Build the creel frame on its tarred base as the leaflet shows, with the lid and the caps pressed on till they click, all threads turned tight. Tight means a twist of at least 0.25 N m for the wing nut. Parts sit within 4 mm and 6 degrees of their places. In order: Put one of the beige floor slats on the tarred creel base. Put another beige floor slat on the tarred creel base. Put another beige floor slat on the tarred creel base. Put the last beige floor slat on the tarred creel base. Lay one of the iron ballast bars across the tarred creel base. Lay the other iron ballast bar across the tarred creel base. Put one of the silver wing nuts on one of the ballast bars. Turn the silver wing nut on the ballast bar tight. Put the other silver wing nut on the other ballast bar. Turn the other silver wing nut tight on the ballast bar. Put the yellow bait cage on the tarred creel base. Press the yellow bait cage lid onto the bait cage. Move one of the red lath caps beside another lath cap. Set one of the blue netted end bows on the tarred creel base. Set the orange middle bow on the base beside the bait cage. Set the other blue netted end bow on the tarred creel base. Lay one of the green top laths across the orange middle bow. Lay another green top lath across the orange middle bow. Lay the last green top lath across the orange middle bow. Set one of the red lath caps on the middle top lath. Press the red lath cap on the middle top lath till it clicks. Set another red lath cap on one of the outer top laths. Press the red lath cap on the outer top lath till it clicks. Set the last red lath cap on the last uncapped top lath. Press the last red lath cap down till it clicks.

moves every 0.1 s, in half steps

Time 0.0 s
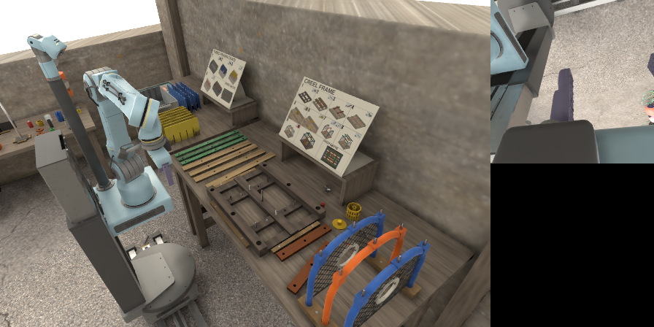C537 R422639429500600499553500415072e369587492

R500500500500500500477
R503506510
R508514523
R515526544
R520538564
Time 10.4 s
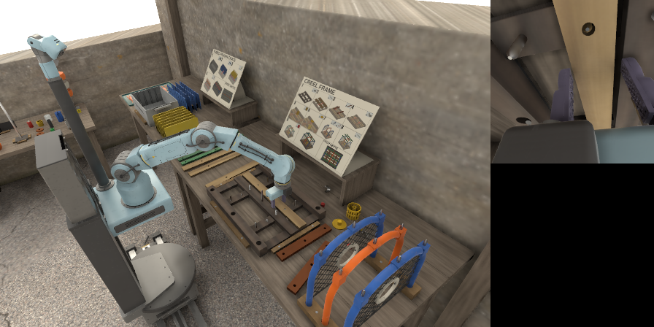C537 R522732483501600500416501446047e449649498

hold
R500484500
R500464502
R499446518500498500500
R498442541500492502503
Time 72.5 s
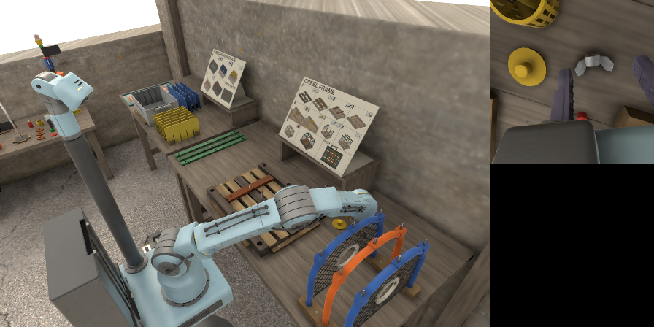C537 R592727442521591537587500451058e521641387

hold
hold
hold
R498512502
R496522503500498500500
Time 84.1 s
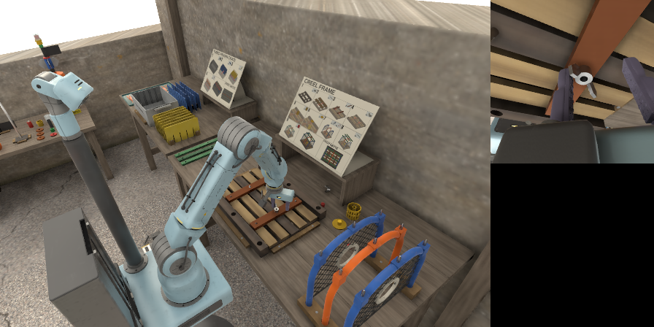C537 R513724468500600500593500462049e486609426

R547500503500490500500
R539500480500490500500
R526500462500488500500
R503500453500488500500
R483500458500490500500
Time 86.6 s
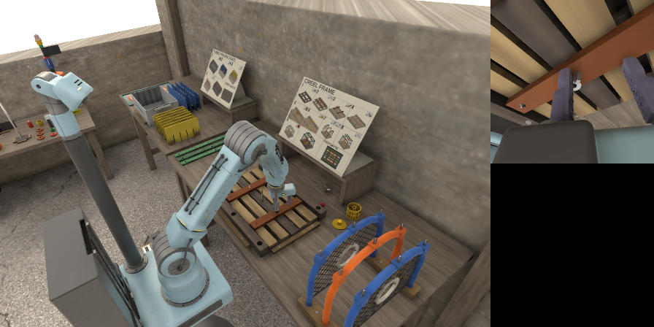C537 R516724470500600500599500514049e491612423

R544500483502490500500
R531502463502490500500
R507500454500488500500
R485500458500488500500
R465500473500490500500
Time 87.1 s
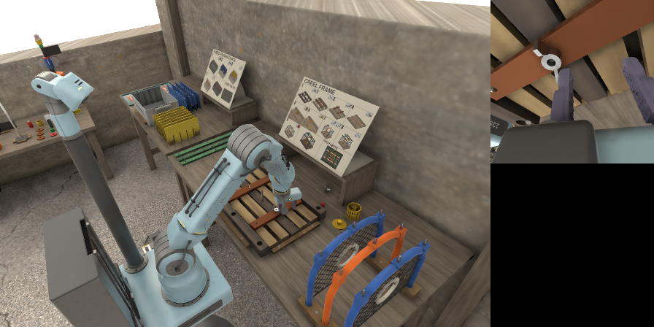C537 R518724461500600501597500525049e493611417

R456500493500490500500
R458500517498490500500
R469500535498488500500
R491502546500488500500
R513500547502490500500
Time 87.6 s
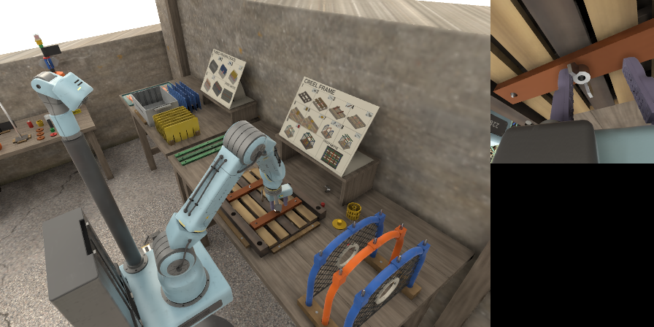C537 R511725467500600500594500534049e490610421

R535500529500490502500e527524502
R546500511500488500500e531524489
R544502485502488500500e523512478
R531500465502490500500e514500472
R507500456500490500500e503492469
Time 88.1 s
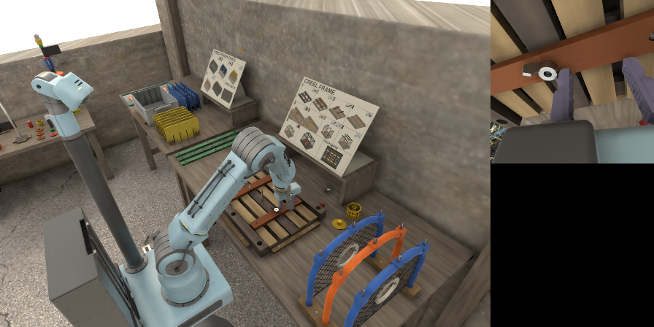C537 R520725467500600500590500543049e496614418

R487502457500490500500
R465500473500490500500
R456500491500490498500
R458500504498490500500
R472500512498492500500
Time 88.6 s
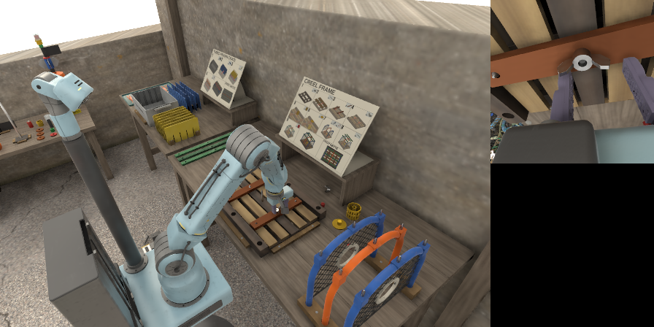C537 R512725462500600500585500552049e492610415

R485500510
R493500505500498502485
R500500502500494502500
R502500500500490500500
hold
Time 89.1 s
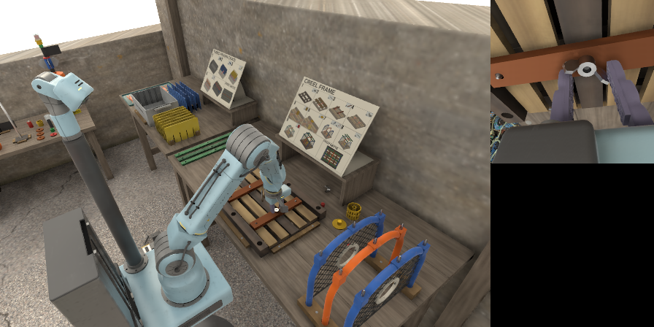C537 R511725463500600500582500557034e492610416

hold
hold
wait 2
R496506503500516500500
R495510505500532500500
R495508507500536500500
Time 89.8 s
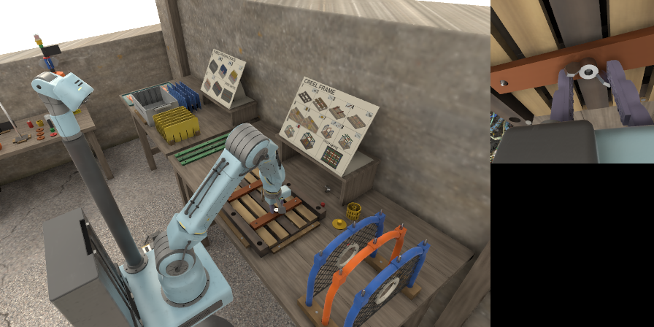C537 R510726463500600500588500547034e492610417

R497504507502536500500
R497500507500538500500
R499500506500538500500
R499500506500536500500
R499500506500536500500
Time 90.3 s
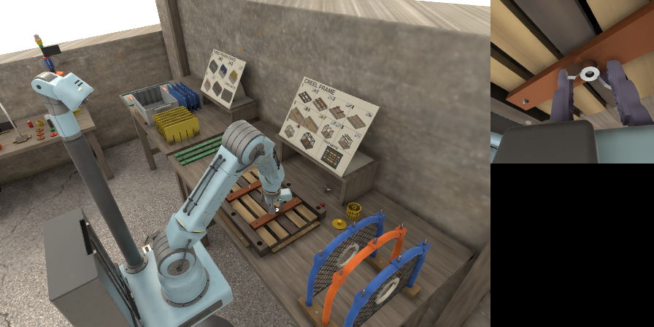C537 R510726465500600500599500517034e489610421

R501500506500536500500
R501500506500536500500
R501500506500538500500
R501500506500538500500
R501500506500538500500
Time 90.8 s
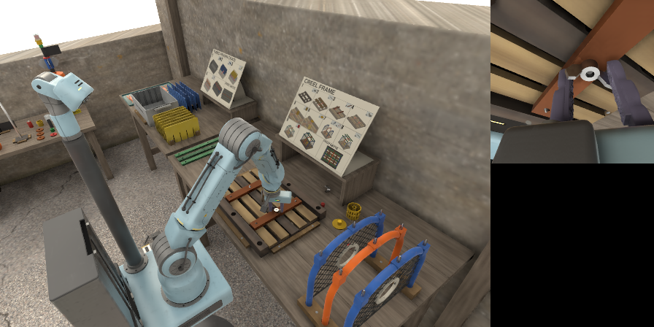C537 R510726466500600501598500479034e487609424

R501500506500540500500
R503500506500540500500
R503500506500536500500
R501500504500522500500
R500500502500510500500
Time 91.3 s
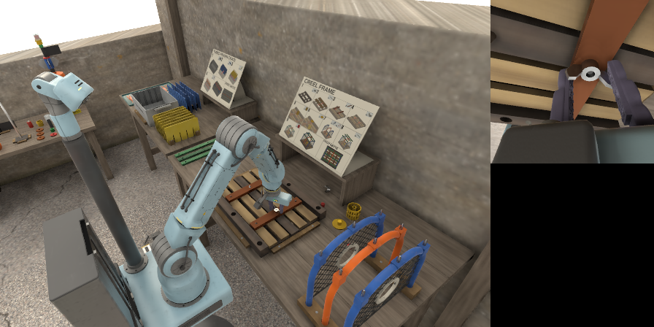C537 R510726467500600501587500451035e485609427

hold
hold
R500500498500490500500
R499500496500478500505
R499496496500480500500
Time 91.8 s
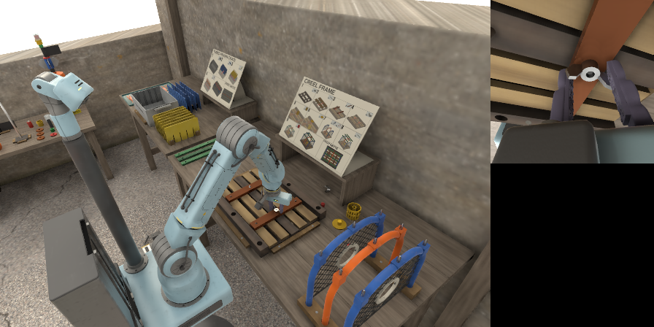C537 R510726467500600501591500458036e485609427

R498494498500488500500
hold
R500500500500498500500
hold
hold
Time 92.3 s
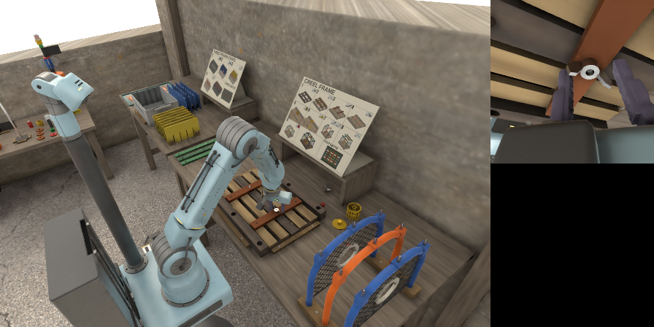C537 R510725467500600501593500463040e485609426

R500482500
R500464500498498500500
R502452500492490503500
R507452503486480504521
R513466504483474505500
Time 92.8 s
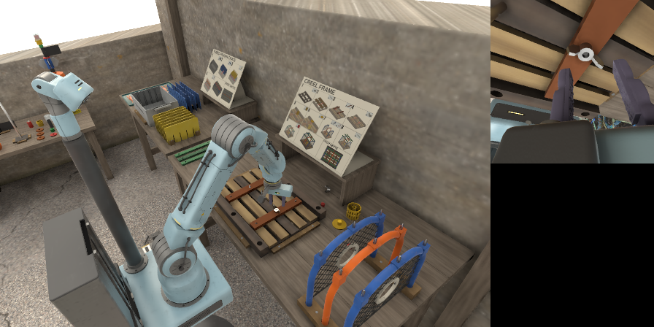C537 R511717467499600497595500468040e482605423

R515476508479470505500
R520486509479470505500
R522490511478470503500
R524492512478470501500
R524492512480470499500
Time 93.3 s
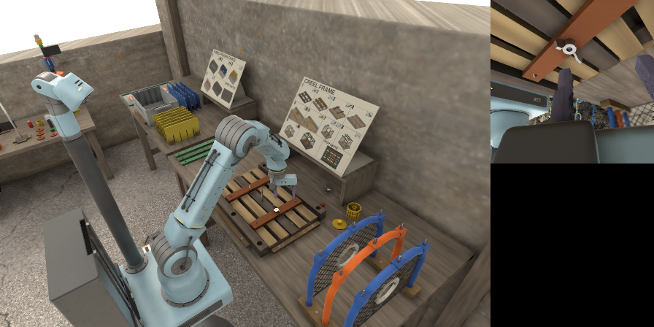C537 R517712470499597474600501499061e484610430

R526492510479470497500
R526492510477470497500
R526490512479470497500
R526490510479470495500
R526488510479470493500
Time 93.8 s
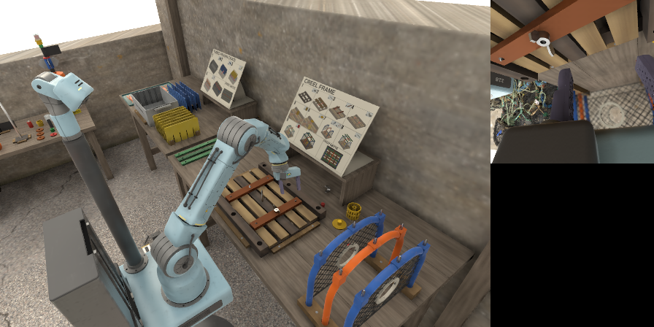C537 R524709473512589457596501528061e484615439

R526488512480468491500
R526486512482468491500
R526484510480470491500
R526484512480470489500
R526484512482470487500
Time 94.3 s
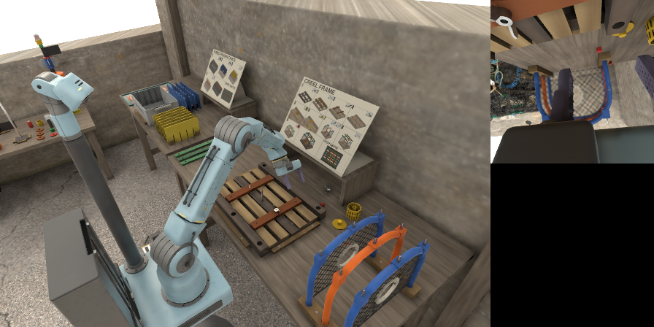C537 R531705476534578448584501555061e480618446

R526484512484470486500
R526484514484470486500
R526482514485468484500
R526484514485468484500
R527486516487470482500e491500507
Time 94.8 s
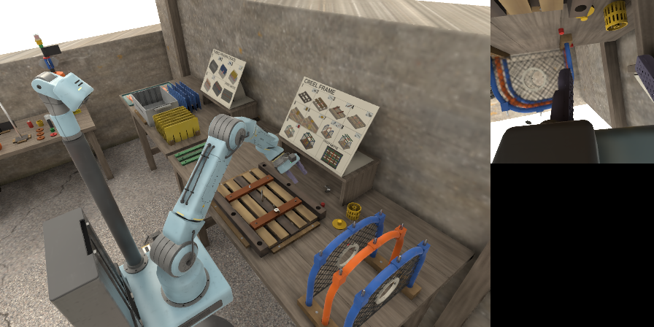C537 R538701479556566450566500575061e475618450

R529492520487470482500
R530504522489470481500
R528514524491472483500
R523522521495484491500
R517526518
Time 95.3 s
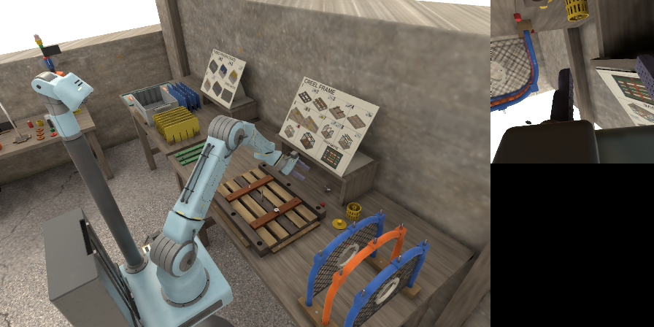C537 R546702486578550462544501590061e475622454

R509516509
R504506501
hold
hold
R507516509500502500500
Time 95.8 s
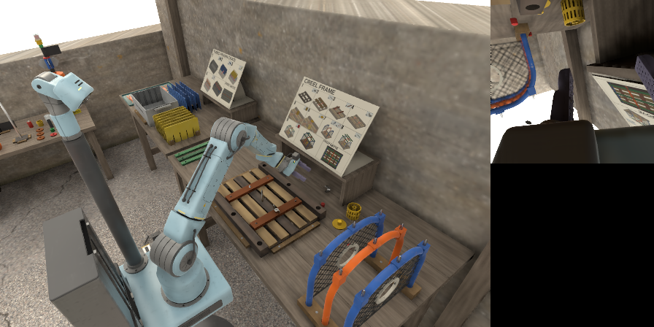C537 R548705487578550462544501590061e476624456

R515530518500504500500
R518540524500504500500
R517538522502506498500
R522542525502506500500
R527550530500508500500
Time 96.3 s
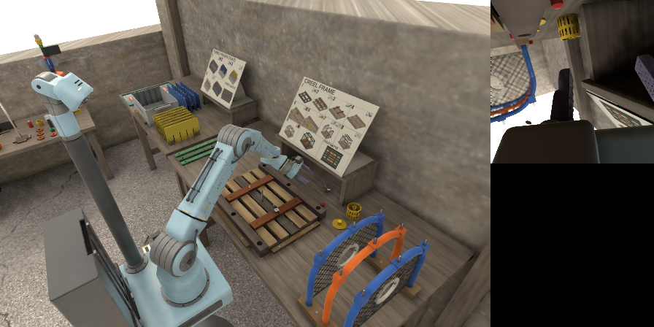C537 R553715493576550459548500588061e480636462

R530556536500510500500
R529562544500512500500
R523554545500514500500
R513546547500514500500
R514544538502510500500
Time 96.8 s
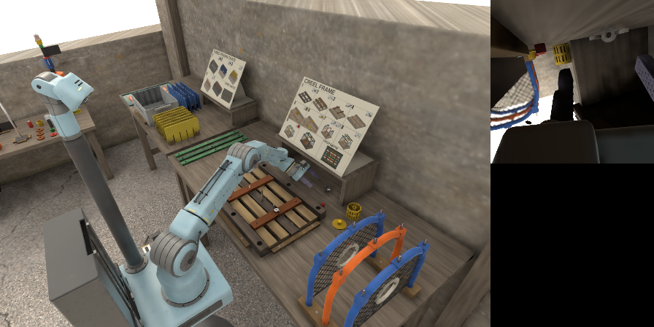C537 R559729504570550449558500581061e484662472

R524546512502502500500
R531534489500496500500
R530518483500494500500
R520504487
R511500492500498500500
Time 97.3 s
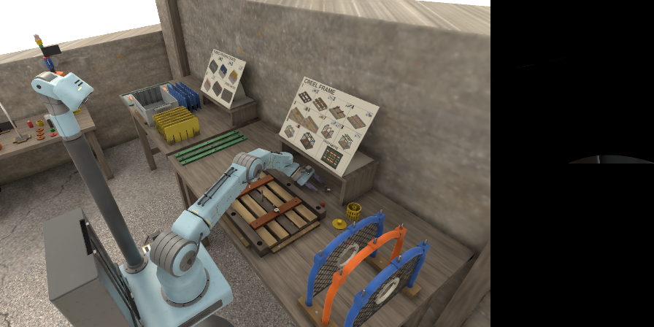C537 R566737504571550450557500582061e488671472

hold
R500500500
hold
R504500497500498500500
R515498492
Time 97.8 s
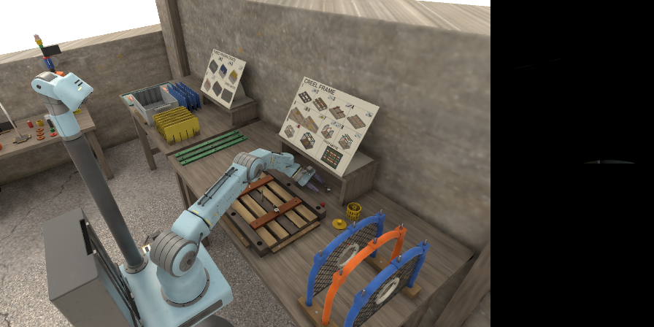C537 R567737503571550451556500583061e488670472

R524498486500498500500
R526500484
R524500484e520500483
R522500484
R517500489
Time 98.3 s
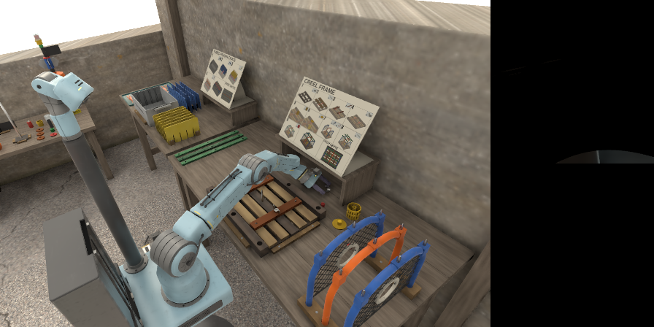C537 R574736499572550451556500583061e492671468

R510500500
R507500505
hold
R500500502
R500500502500500500482
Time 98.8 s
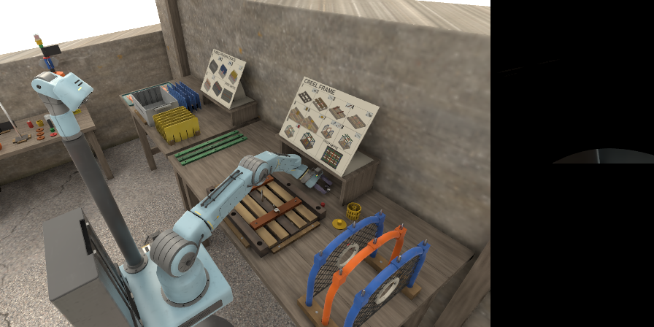C537 R575736499572550452556500583061e493672468

hold
hold
hold
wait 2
R500500500500500500495
hold
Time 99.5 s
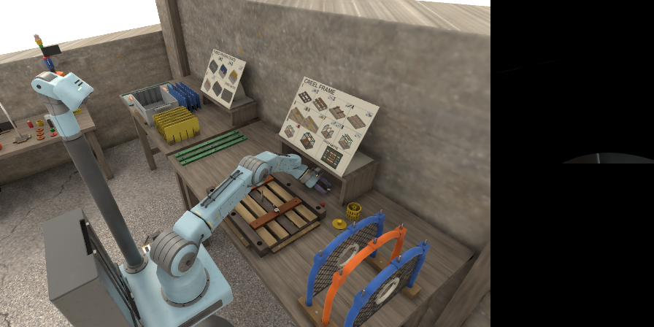C537 R575737499572550452556500583046e493673468

hold
hold
hold
R485498506
R468498515
R455498525500502498500
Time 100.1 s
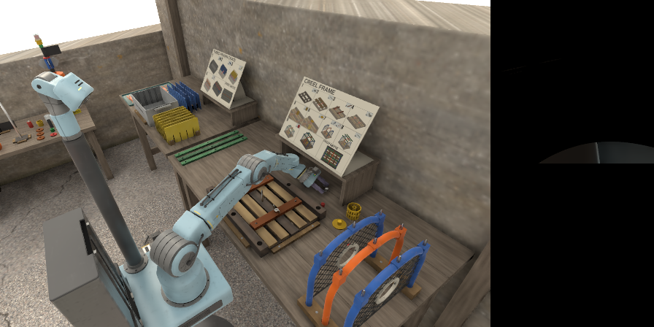C537 R571736501572550452556500583046e491671469

R450498528500506500500
R450486530500508500500
R457470523500510500500
R471462496500502500500
R487458468500492500500
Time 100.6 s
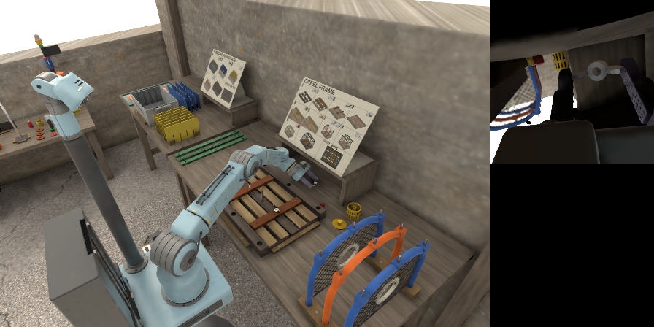C537 R560731506570550448560500580046e484666473

R491454453500486500500
R479446453500484500500
R467438455500486500500
R463432455500488500500e479398455
R463432457500488500500
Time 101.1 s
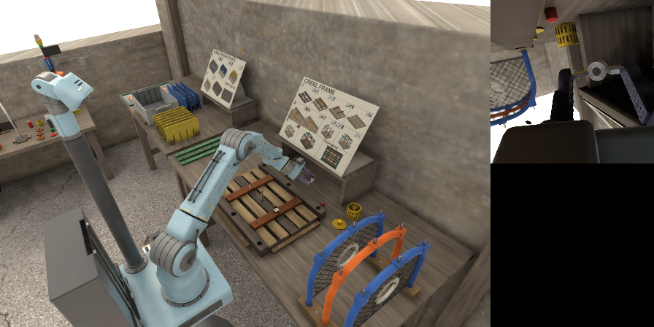C537 R553715493576550458548500587046e480637463

R461424457500490500500
R453422459500490500500
R436442467500486500500
R418468478498482500500
R406500494498478498500
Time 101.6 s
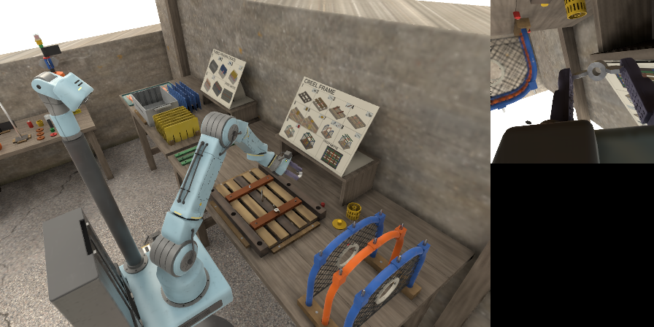C537 R537699484581550469536500593046e468614451

R404526507500472498500e463478498
R403536515500470500500
R401534515500472500500
R397532516500472500500
R397530514500470500500
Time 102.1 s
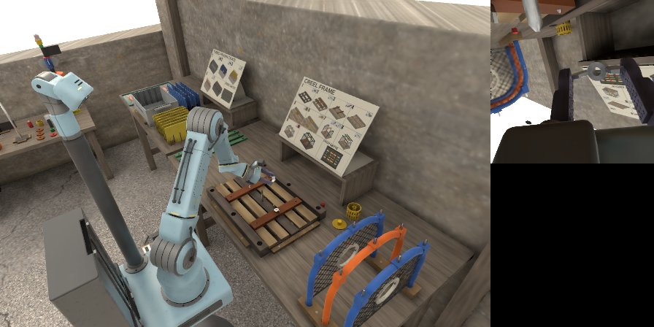C537 R509707487587549492510500600046e457611453

R397526514500470500500
R397522512500470500500
R396522510500472500500
R402530509500474500500
R422550508498478500500
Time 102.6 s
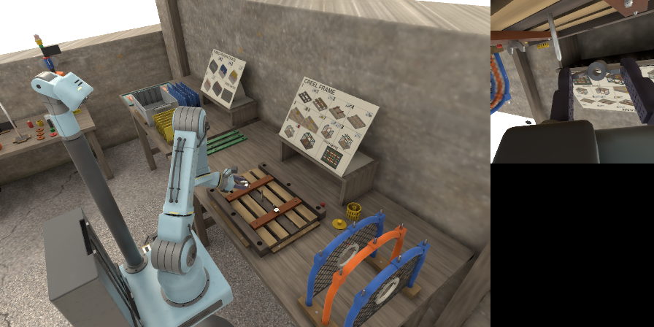C537 R484713489586549514485499599046e445612458

R450562504498484500500e487548549
R476556502
R494538501
R500520500
hold
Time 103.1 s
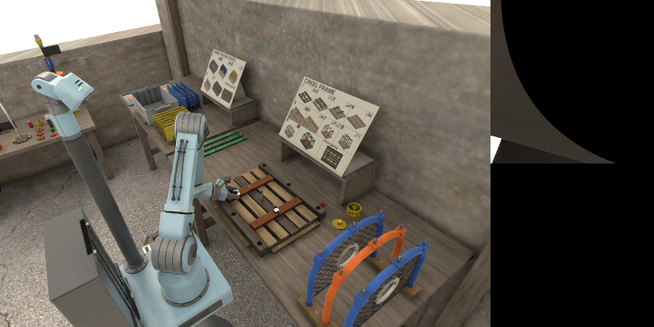C537 R474726490584550521475500597046e443621467

hold
R500500500500500500515
hold
hold
hold
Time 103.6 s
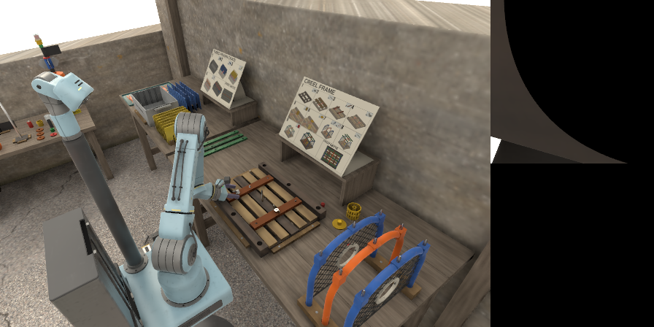C537 R474726490584549522475500597061e443621467

hold
R502500498
hold
R502500498
hold
hold
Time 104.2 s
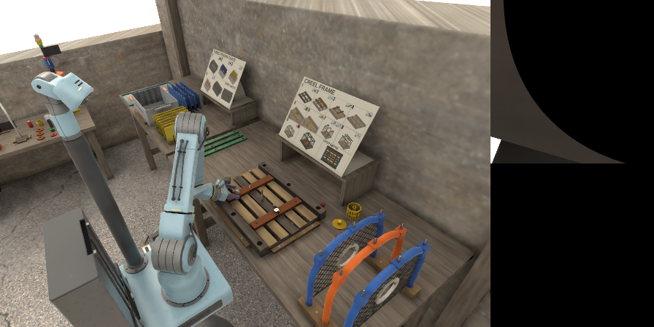C537 R475726490584549521475500597061e443621467

R500496500
R500482500
R500468500498498500500
R498460502492492499500
R499460506484488498497
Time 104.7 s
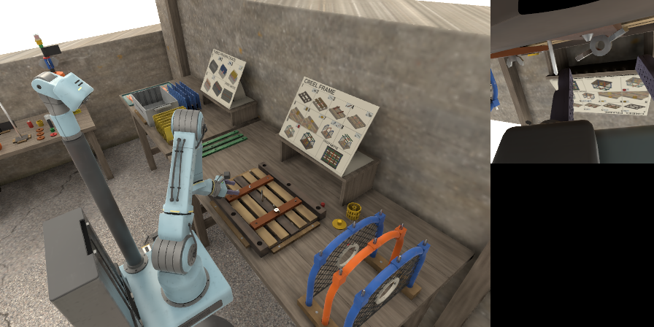C537 R474719490584550523471504596061e442616463

R496468513475484498500
R495478517473480496500
R495484519473478496500
R497482519473478494500
R497484517472480492500
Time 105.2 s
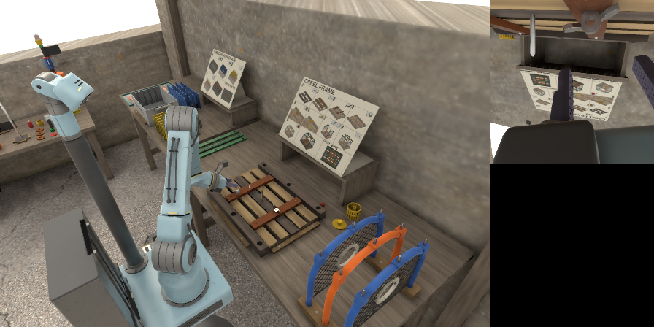C537 R473714494581553525456527585058e440610457

R496490513477482493500
R501508504485488496500
R505522495
R505518493
hold
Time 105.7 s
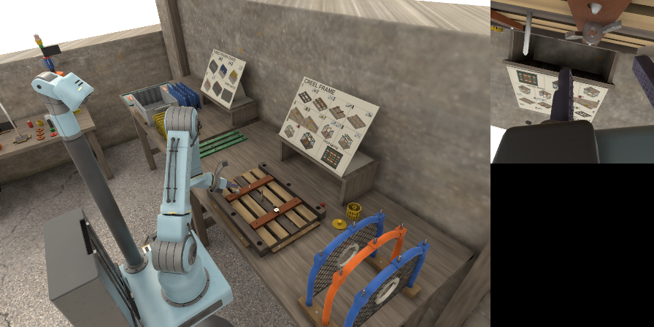C537 R474716495581553526449538577058e439611458

hold
hold
R503510495500500498500
R507520491
R507528491
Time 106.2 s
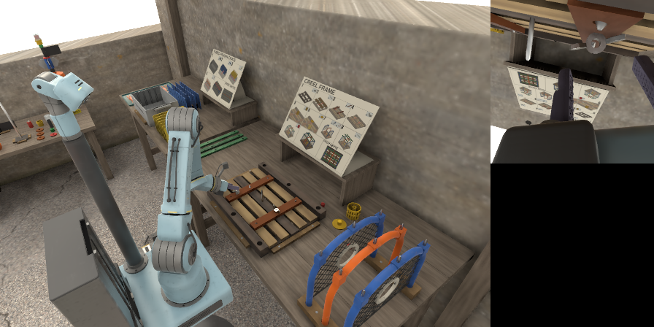C537 R475718494581552526450539577058e439613460

R506528489
R507526491
R505520493
R502512498
R498504502
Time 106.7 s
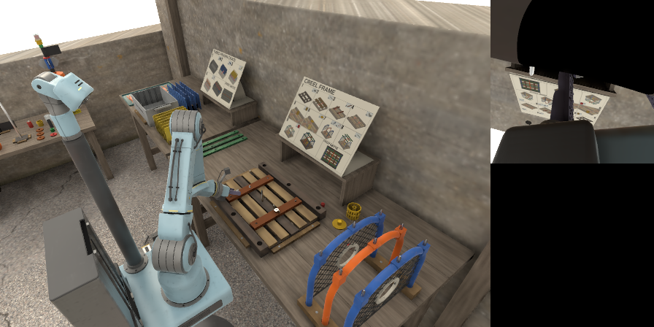C537 R476724492581552526450539577058e441617464

hold
hold
R500500500500498500486
hold
hold
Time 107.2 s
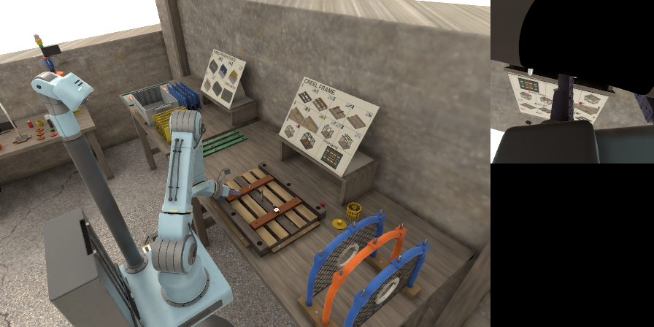C537 R475724492581552527449539577049e440617464

hold
hold
R500500500500500500495
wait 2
R500484500
R500468500498502502500
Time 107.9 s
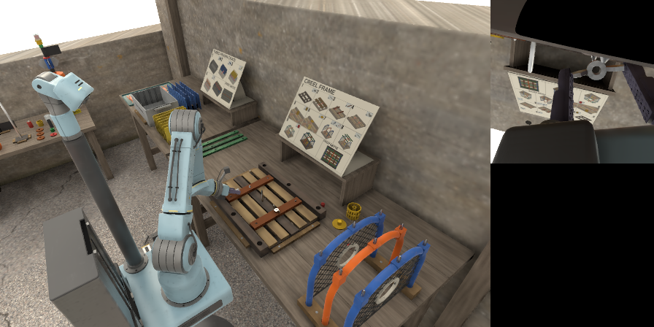C537 R475721492581553527449539577049e440616463

R502470498496510511500
R506482499493516519500
R506490501492518526500
R508494501492520528500
R508500501492522530500
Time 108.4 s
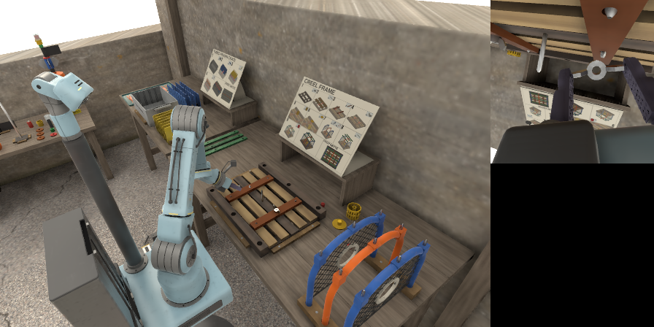C537 R477718492571569510454534582049e446609454

R508502501492522530500
R509504503492520530500
R509504503494520529500
R509504503495520531500
R509502503497520531500
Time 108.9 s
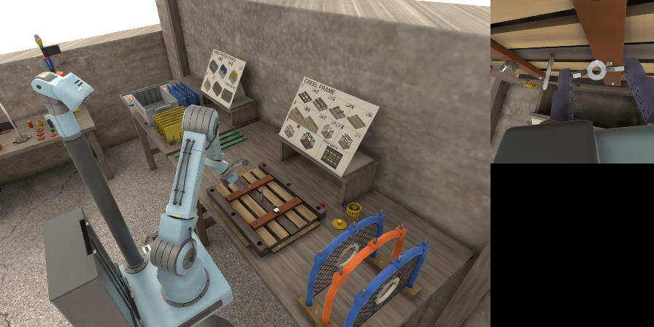C537 R479718493552585496461528588049e456608449

R509502503497522531500
R507502503496522529500
R507502505498520529500
R507500505501520530500
R507498505501520532500
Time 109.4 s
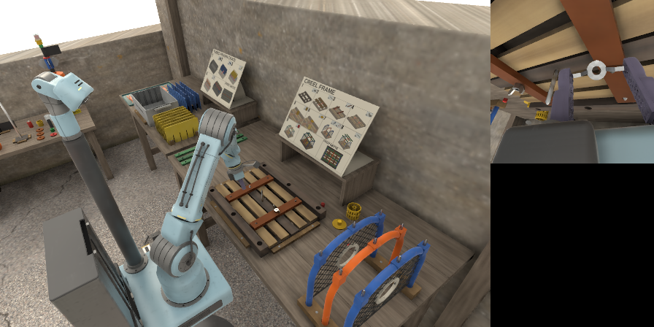C537 R481719495521597486474519595049e469610446

R507498505501520530500
R507498505501520530500
R505498505503522530500
R507496505505522530500
R505494507505520530500
